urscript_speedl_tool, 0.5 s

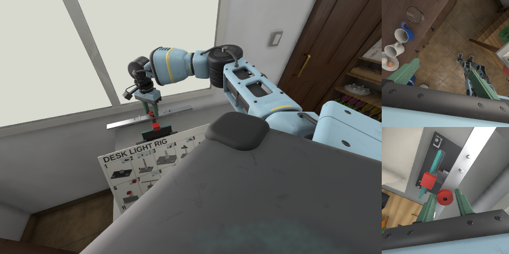R -187 396 524, 0 100 1, -90 0 44, 42. L -559 225 -229, 0 100 0, 66 0 75, 110. Base. Head -49 43. Camera 1440, 0 68 73, 100 0 0

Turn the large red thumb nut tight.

speedl(in_tool([-0.001, -0.002, 0.000, -0.01, 0.00, -1.95]), a=5) # right
rq_move(157) # right
speedl(in_tool([0.000, 0.000, 0.000, 0.00, 0.00, 0.00]), a=5) # left
rq_move(0) # left
set_base([0.000, 0.000, 0.000])
set_head([0.00, 0.00])
